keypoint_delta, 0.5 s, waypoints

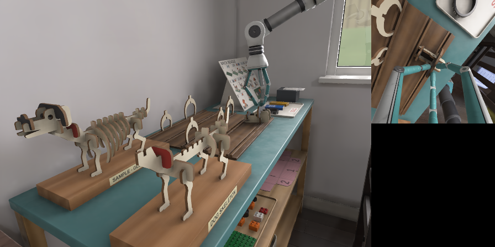R 307 241 1042, 9 99 -6, 85 -11 -51, 18, tips 0 -15 199, 14 8 200, -14 7 200. Base. Camera 342, -1 29 96, 100 5 0

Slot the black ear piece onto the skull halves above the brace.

R498498501513499493493501505t500508500i492496500m508496500 B500500500
